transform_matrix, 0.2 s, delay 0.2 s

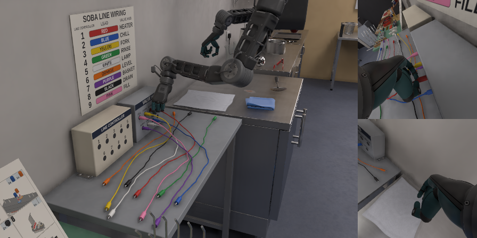R 332 -257 263, -21 1 -98, 98 0 -21, 4, tips 17 33 106, 18 61 108, 6 43 74, -10 40 66. L 507 219 103, 14 -18 -97, -6 -98 17, 0, tips 16 -39 106, 20 -55 109, 6 -45 62, -10 -43 56. Base. Camera 84 1600 672, 21 -90 -39, -97 -23 0
right matrix: 0.000 0.977 -0.211 0.332 1.000 0.002 0.008 -0.257 0.008 -0.211 -0.977 0.263; gripper: 0.004; thumb: 0.017 0.033 0.106; index: 0.018 0.061 0.108; middle: 0.006 0.043 0.074; ring: -0.010 0.040 0.066
left matrix: 0.989 -0.061 0.135 0.507 -0.037 -0.983 -0.179 0.219 0.144 0.172 -0.975 0.103; gripper: 0.000; thumb: 0.016 -0.039 0.106; index: 0.020 -0.055 0.109; middle: 0.006 -0.045 0.062; ring: -0.010 -0.043 0.056
base: 0.000 0.000 0.000

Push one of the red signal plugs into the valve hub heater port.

right matrix: 0.000 0.978 -0.209 0.335 1.000 0.002 0.007 -0.258 0.008 -0.209 -0.978 0.264; gripper: 0.005; thumb: 0.017 0.032 0.107; index: 0.017 0.061 0.108; middle: 0.006 0.044 0.074
left matrix: 0.987 -0.069 0.144 0.519 -0.041 -0.982 -0.185 0.213 0.154 0.176 -0.972 0.106; thumb: 0.020 -0.050 0.100; index: 0.021 -0.041 0.100; middle: 0.006 -0.045 0.063
base: 0.000 0.000 -0.001
